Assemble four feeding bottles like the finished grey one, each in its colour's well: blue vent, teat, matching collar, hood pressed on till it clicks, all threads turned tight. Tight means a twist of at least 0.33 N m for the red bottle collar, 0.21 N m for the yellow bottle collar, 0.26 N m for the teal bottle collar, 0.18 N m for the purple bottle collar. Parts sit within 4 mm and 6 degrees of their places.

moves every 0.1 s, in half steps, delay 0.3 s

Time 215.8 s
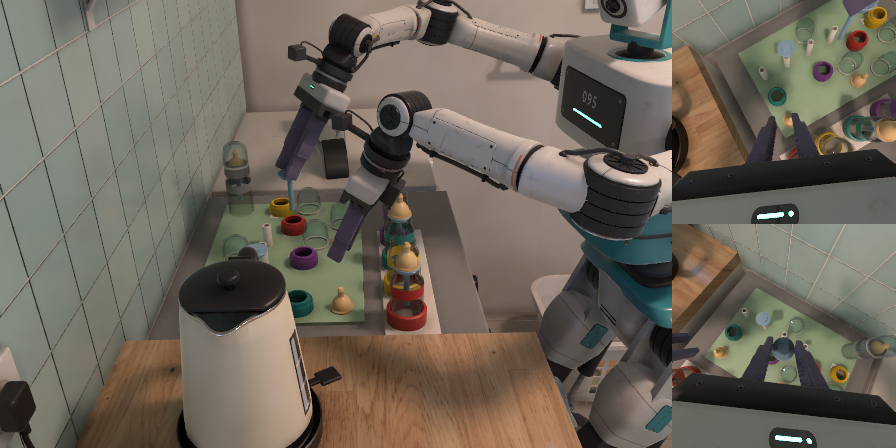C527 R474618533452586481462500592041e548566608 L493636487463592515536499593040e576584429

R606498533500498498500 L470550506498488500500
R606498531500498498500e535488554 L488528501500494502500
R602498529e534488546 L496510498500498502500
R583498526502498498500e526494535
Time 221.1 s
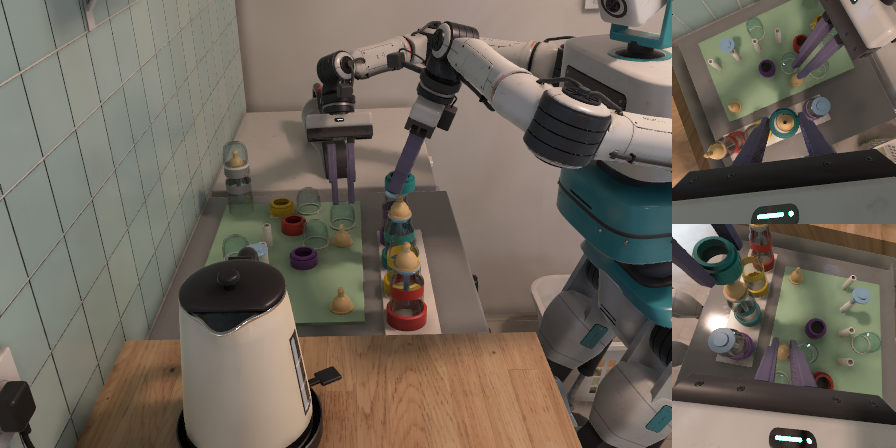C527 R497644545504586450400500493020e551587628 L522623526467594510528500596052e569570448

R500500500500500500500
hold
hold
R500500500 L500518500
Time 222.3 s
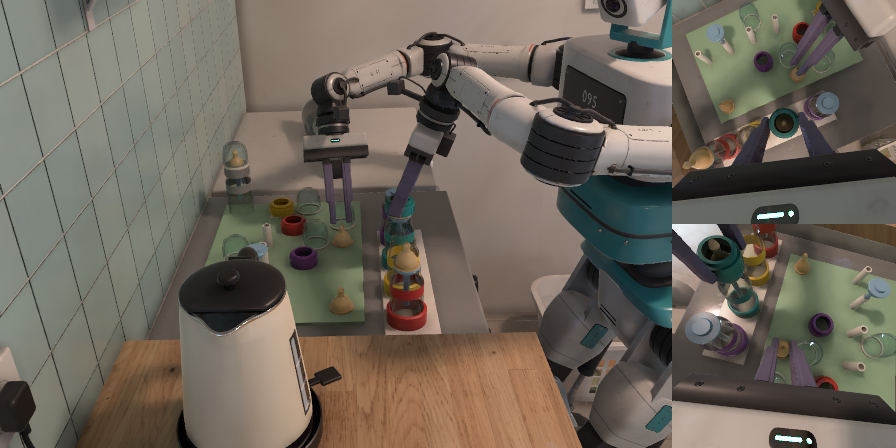C527 R496654545505586450400500490020e550592627 L522636526467594510529500596052e567577447

hold
hold
R500500500500500500487 L500502500500500498514
hold
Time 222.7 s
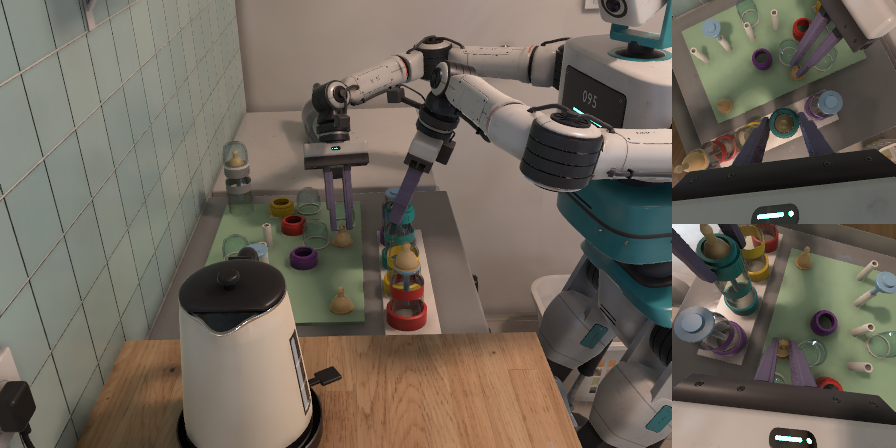C527 R496657545505586450400500490020e550593627 L522638526467594510529500596052e567578447

hold
L502502502500500500500
hold
L500500500
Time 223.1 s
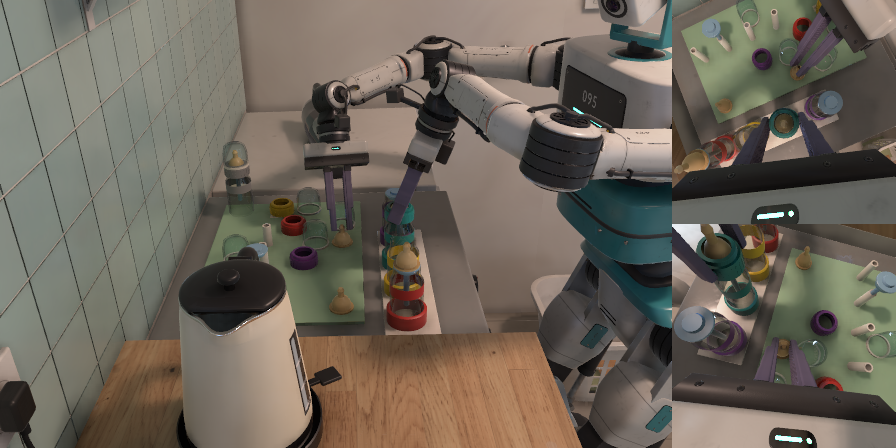C527 R496657545505586450400500490020e550593627 L522638525468594510529500596067e567578447

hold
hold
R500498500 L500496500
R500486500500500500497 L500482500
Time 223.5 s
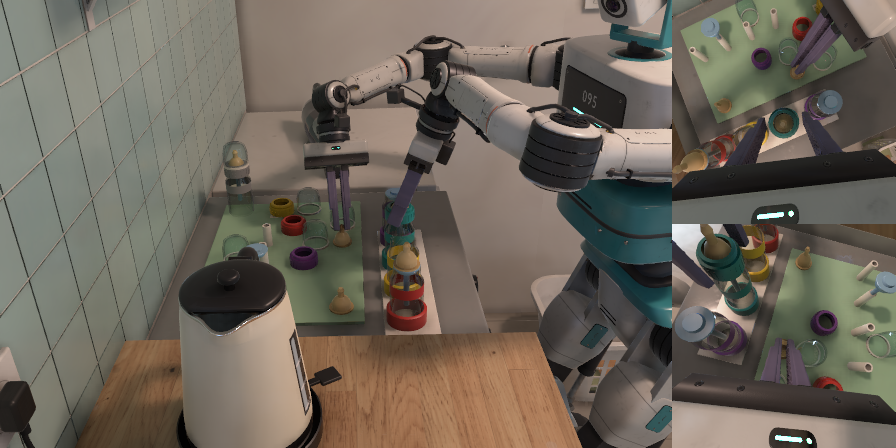C527 R496657545505586450400500490009e550593627 L522638526467594510529500596066e567578447

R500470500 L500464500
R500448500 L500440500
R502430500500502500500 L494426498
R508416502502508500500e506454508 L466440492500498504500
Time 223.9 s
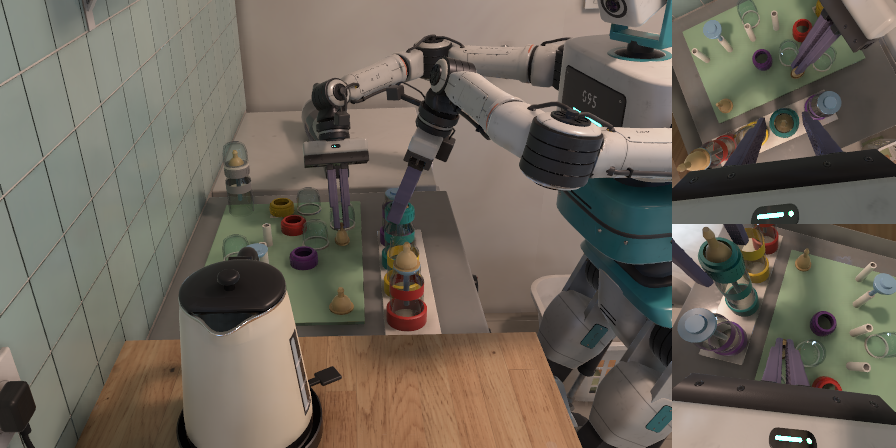C527 R496655545505586450400500490007e550592627 L522636526467594510529500596066e567577447

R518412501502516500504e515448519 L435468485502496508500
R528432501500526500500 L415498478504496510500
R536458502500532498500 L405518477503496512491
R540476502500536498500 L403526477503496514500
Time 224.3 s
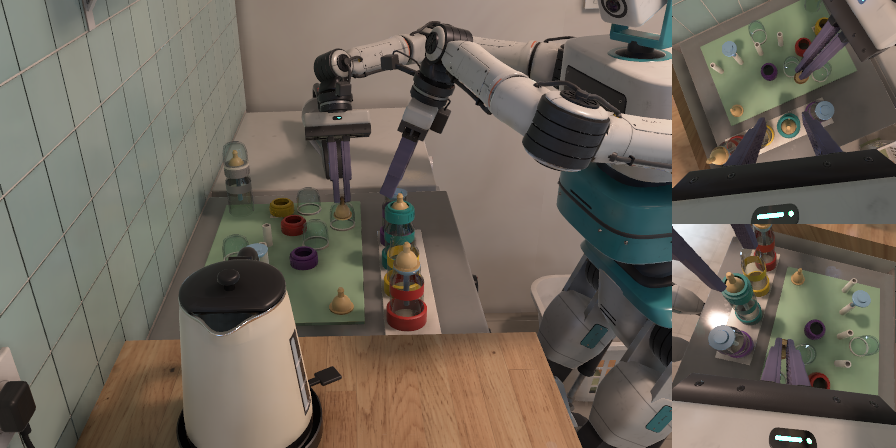C527 R498636545501587451400500497009e552583630 L515622524465593510527500596066e568571449

R542480502500536500500 L403526479503496514500
R542480502498536500500 L403528477503496514500
R542480504498536498500 L401528477503498514500
R542482504500536498500 L401528477503498516500
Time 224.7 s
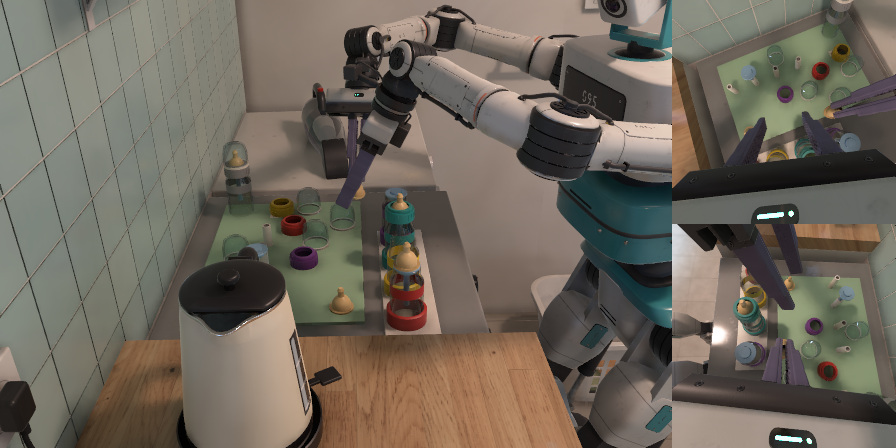C527 R507629546488587452403499523007e559577639 L494627519457590511524500597065e566576450

R540482504500536498500 L403528475503496516500
R540482504500536498500 L403526477503496514500
R538484504500534500500 L407524479503496514500
R530502502500526500500e508482500 L425520484503496512500
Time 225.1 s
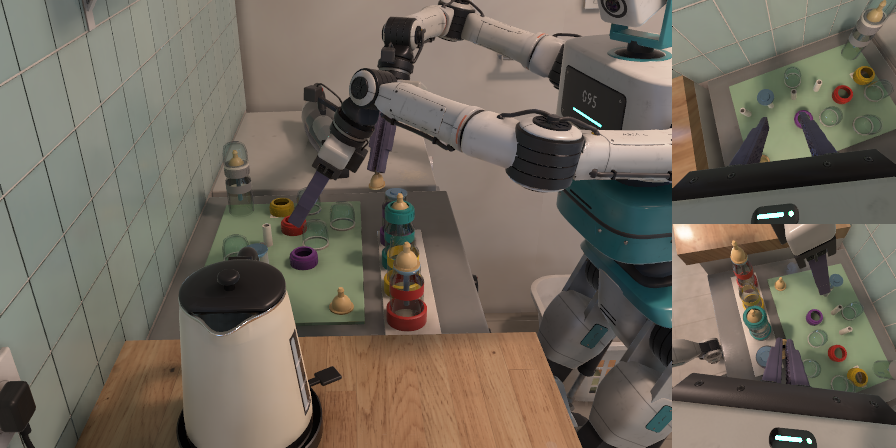C527 R515625546477586455411500546007e564574643 L475632514449585512523500597057e565581454

R520518501500516498500e504490500 L445514487503498510500
R508516502 L470508494
R502506500
hold
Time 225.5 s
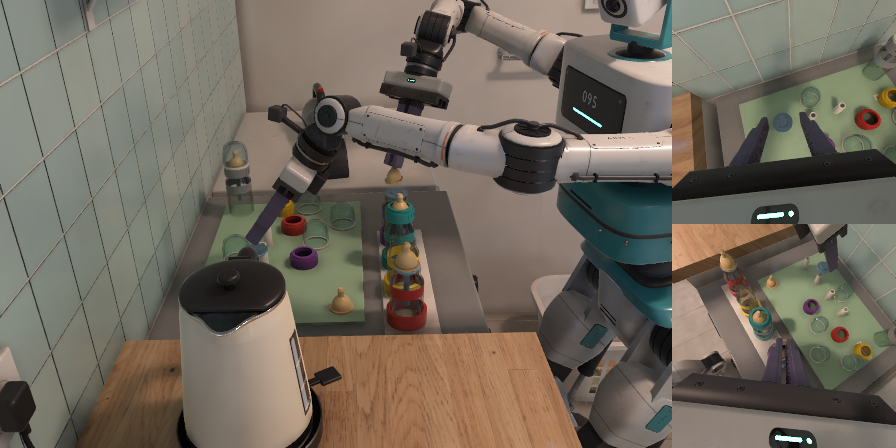C527 R523625547467586462424500565007e567570645 L457637510442581512520499598057e562588466

hold
R500510502 L500518500
R500520502 L502534502500498502500
R500520500 L502536502
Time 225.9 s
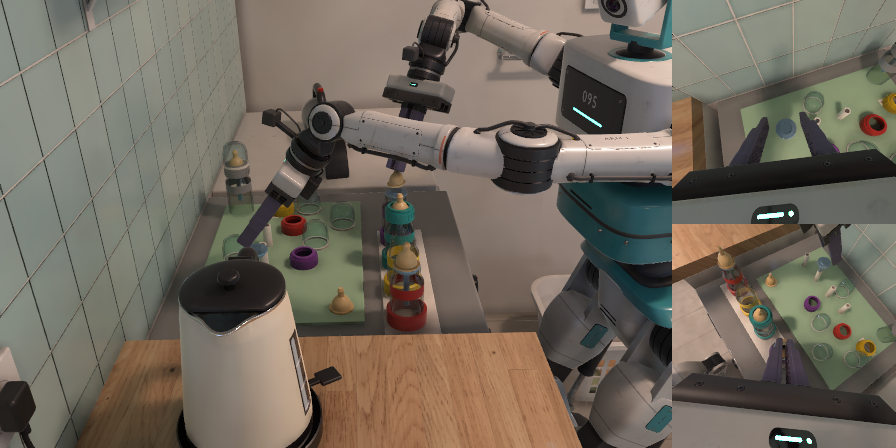C527 R523625547467587462424500566007e567570645 L455637509441580512520500598057e562588467

R500514500502502500500 L500524500
R500508500 L500512500
R500504500500500500500
L500502502
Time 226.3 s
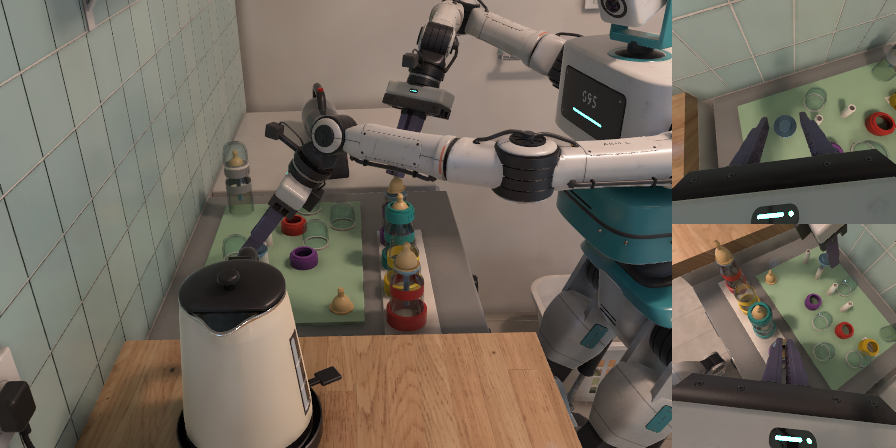C527 R523629547467587463425500566007e566571645 L456644509440579512519500598057e562591465

R502502500500500500516 L500502502500500498479
L500500500
R500502500
hold
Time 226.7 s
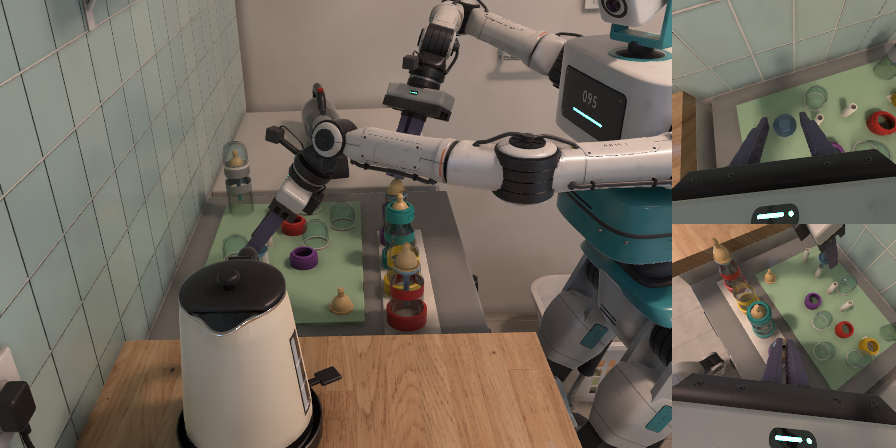C527 R523629547467587463425500566007e566572645 L456645510441580512519500598057e562592466

hold
hold
R500496500 L500498500
R500480500 L500486500500500500495
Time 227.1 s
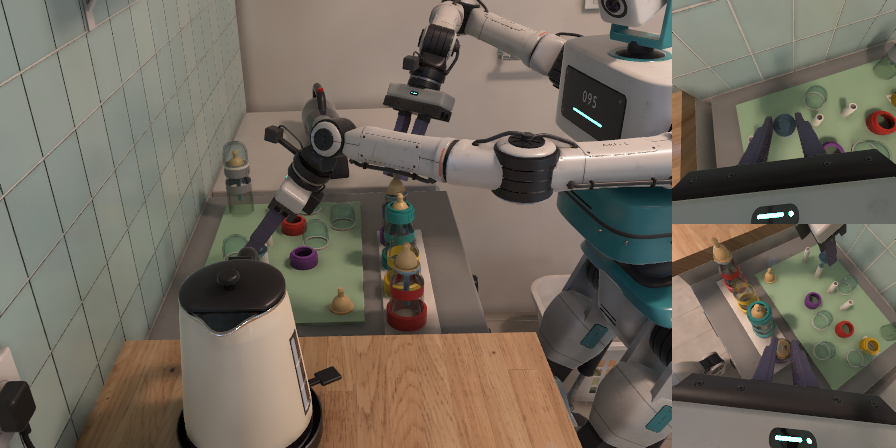C527 R523630547467587463425500566023e566572645 L456644510441580512519500598040e562591466

R496462500 L500470500
R482444505502504498500 L500448500
R462438510502508498500 L502432500
R435474517504514496500 L512416499
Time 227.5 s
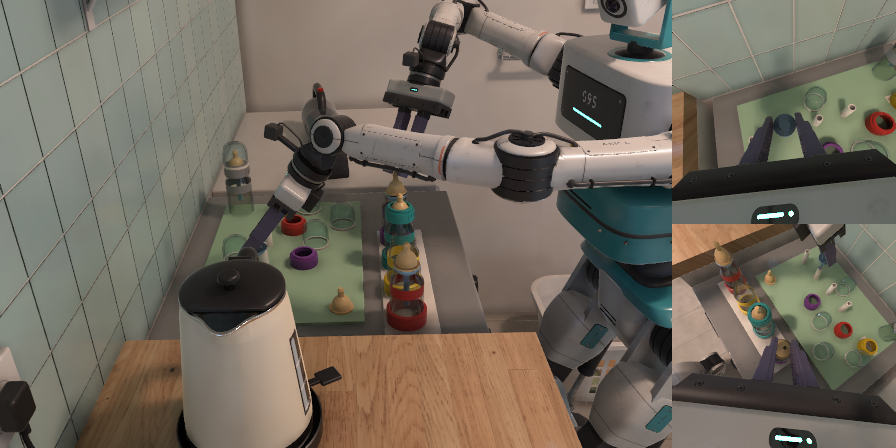C527 R523626547467587463425500566023e566570645 L456641510441580512519500598040e562590466

R413516522506518494500e477496471 L526412499498502500500
R409540525508520494500e472502467 L552432495500506500500
R413546524506520496540e472508469 L576458492500508500500
R413548522506520496540 L594478489500508500500
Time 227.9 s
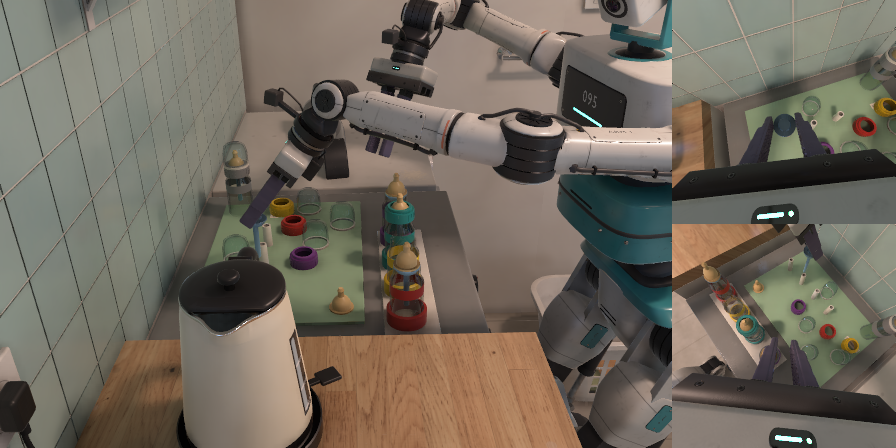C527 R509620551467589468432501573023e563568640 L458624509441580512520500598040e563581464

R409548525506520496540 L604492491500508498500
R407552527506522494540 L606500493500510496500
R407554525504522494540 L606500491500510496500e539488430
R419564522504518496525 L606498491502510498500
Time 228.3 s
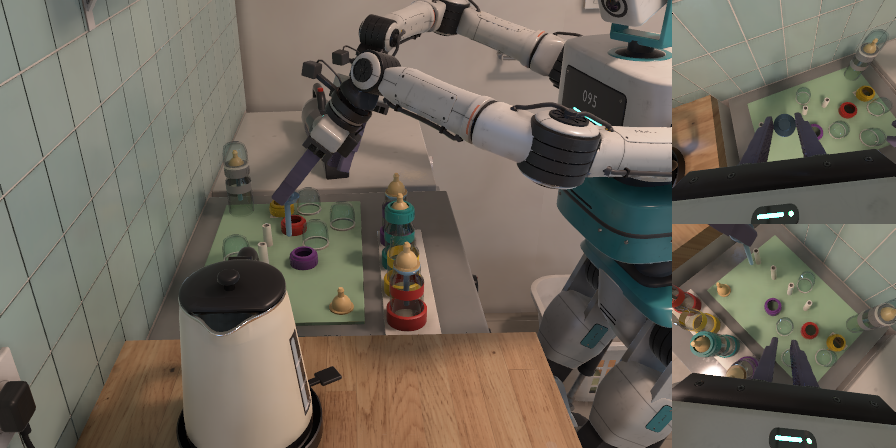C527 R490630556468592477443500582023e557570632 L478617508440579515525501597040e569577444

R433576519504514498500 L608498491502510496500
R457572512502510500500 L606498493500510496500
R478562507 L604500493500508498500
R492538502500502502500 L588500494500508498500
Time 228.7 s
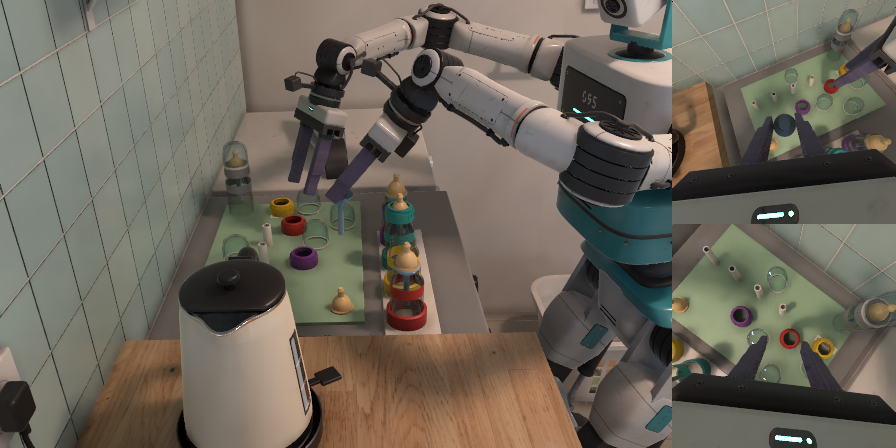C527 R473643561470594484455500589068e549577621 L501616505442579520532500595040e578575428

L564500495
L536500498
L514500499500502498500
hold
